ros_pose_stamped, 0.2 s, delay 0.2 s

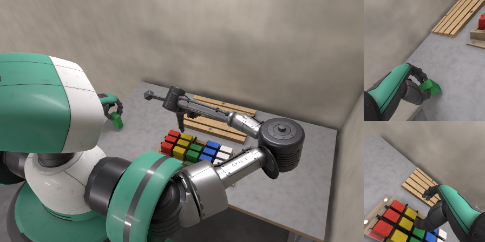R 442 -68 153, -6 -1 -100, 100 2 -6, 64, tips 15 7 125, 24 86 126, 6 86 126, -10 41 61, -22 40 55. L 424 274 79, 0 -1 -100, -96 28 0, 21, tips 15 -30 124, 24 -66 125, 6 -66 125, -10 -41 63, -21 -39 57. Base. Camera -146 -391 882, 59 34 -73, 42 -90 -8
right_pose: {position: {x: 0.4417, y: -0.0677, z: 0.1532}, orientation: {x: -0.699, y: -0.715, z: 0.023, w: 0.019}}
right_gripper: {position: 0.0640}
right_thumb: {thumb_x: 0.0150, thumb_y: 0.0073, thumb_z: 0.1246}
right_index: {index_x: 0.0238, index_y: 0.0864, index_z: 0.1258}
right_middle: {middle_x: 0.0061, middle_y: 0.0861, middle_z: 0.1257}
right_ring: {ring_x: -0.0097, ring_y: 0.0409, ring_z: 0.0611}
right_little: {little_x: -0.0217, little_y: 0.0396, little_z: 0.0553}
left_pose: {position: {x: 0.4241, y: 0.2739, z: 0.0794}, orientation: {x: 0.599, y: -0.801, z: 0.001, w: 0.003}}
left_gripper: {position: 0.0207}
left_thumb: {thumb_x: 0.0153, thumb_y: -0.0299, thumb_z: 0.1240}
left_index: {index_x: 0.0235, index_y: -0.0657, index_z: 0.1253}
left_middle: {middle_x: 0.0064, middle_y: -0.0656, middle_z: 0.1250}
left_ring: {ring_x: -0.0100, ring_y: -0.0406, ring_z: 0.0633}
left_little: {little_x: -0.0209, little_y: -0.0391, little_z: 0.0573}
base: {forward: 0.0000, left: 0.0000, turn_left: 0.000}

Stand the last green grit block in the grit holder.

right_pose: {position: {x: 0.4487, y: -0.1844, z: 0.1584}, orientation: {x: -0.699, y: -0.715, z: 0.016, w: 0.014}}
right_gripper: {position: 0.0694}
right_thumb: {thumb_x: 0.0152, thumb_y: 0.0046, thumb_z: 0.1245}
right_index: {index_x: 0.0238, index_y: 0.0891, index_z: 0.1257}
right_middle: {middle_x: 0.0061, middle_y: 0.0890, middle_z: 0.1257}
right_ring: {ring_x: -0.0096, ring_y: 0.0404, ring_z: 0.0653}
right_little: {little_x: -0.0215, little_y: 0.0388, little_z: 0.0595}
left_pose: {position: {x: 0.4256, y: 0.1991, z: 0.1536}, orientation: {x: 0.622, y: -0.783, z: -0.002, w: 0.002}}
left_gripper: {position: 0.0060}
left_thumb: {thumb_x: 0.0159, thumb_y: -0.0408, thumb_z: 0.1214}
left_index: {index_x: 0.0225, index_y: -0.0589, index_z: 0.1233}
left_middle: {middle_x: 0.0063, middle_y: -0.0587, middle_z: 0.1230}
left_ring: {ring_x: -0.0099, ring_y: -0.0405, ring_z: 0.0585}
left_little: {little_x: -0.0207, little_y: -0.0391, little_z: 0.0535}
base: {forward: 0.0001, left: -0.0002, turn_left: 0.000}
